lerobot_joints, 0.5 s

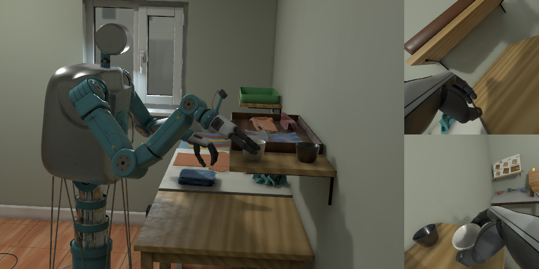R joints 44 28 6 102 -2 -82 90, 624 -480 386, 83 11 -54, 13 -99 0, 60, tips 15 9 124, 21 85 125, 4 84 125. L joints 24 41 -44 128 4 -66 49, 467 153 152, 30 -7 -95, -93 20 -31, 20, tips 15 -29 124, 21 -65 125, 4 -65 125. Torso joints 326. Base. Camera 555 -1907 710, -6 98 -21, 100 6 4
{"right_j1.pos": 43.6, "right_j2.pos": 28.4, "right_j3.pos": 6.0, "right_j4.pos": 101.6, "right_j5.pos": -2.1, "right_j6.pos": -81.9, "right_j7.pos": 90.3, "right_grip.pos": 63, "right_thumb_x.pos": 15.2, "right_thumb_y.pos": 9.5, "right_thumb_z.pos": 124.4, "right_index_x.pos": 20.8, "right_index_y.pos": 84.9, "right_index_z.pos": 125.4, "right_middle_x.pos": 4.2, "right_middle_y.pos": 84.4, "right_middle_z.pos": 124.9, "left_j1.pos": 24.2, "left_j2.pos": 41.1, "left_j3.pos": -44.2, "left_j4.pos": 127.6, "left_j5.pos": 3.9, "left_j6.pos": -66.5, "left_j7.pos": 48.7, "left_grip.pos": 21, "left_thumb_x.pos": 15.1, "left_thumb_y.pos": -29.1, "left_thumb_z.pos": 124.5, "left_index_x.pos": 20.8, "left_index_y.pos": -64.6, "left_index_z.pos": 125.1, "left_middle_x.pos": 4.0, "left_middle_y.pos": -64.6, "left_middle_z.pos": 125.2, "t1.pos": 325.7, "forward.pos": 0.0, "left.pos": 0.0, "turn_left.pos": 0.0}

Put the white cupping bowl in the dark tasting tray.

{"right_j1.pos": 49.6, "right_j2.pos": 28.5, "right_j3.pos": 4.6, "right_j4.pos": 101.5, "right_j5.pos": -1.8, "right_j6.pos": -87.0, "right_j7.pos": 88.4, "right_grip.pos": 47, "right_thumb_x.pos": 16.2, "right_thumb_y.pos": 23.6, "right_thumb_z.pos": 123.3, "right_index_x.pos": 20.3, "right_index_y.pos": 75.6, "right_index_z.pos": 125.1, "right_middle_x.pos": 4.7, "right_middle_y.pos": 78.3, "right_middle_z.pos": 124.0, "left_j1.pos": 24.2, "left_j2.pos": 41.1, "left_j3.pos": -44.2, "left_j4.pos": 127.6, "left_j5.pos": 3.9, "left_j6.pos": -66.5, "left_j7.pos": 48.7, "left_grip.pos": 21, "left_thumb_x.pos": 15.5, "left_thumb_y.pos": -28.5, "left_thumb_z.pos": 124.0, "left_index_x.pos": 20.8, "left_index_y.pos": -64.5, "left_index_z.pos": 125.1, "left_middle_x.pos": 4.0, "left_middle_y.pos": -64.5, "left_middle_z.pos": 125.3, "t1.pos": 325.8, "forward.pos": 0.0, "left.pos": 0.0, "turn_left.pos": 0.0}
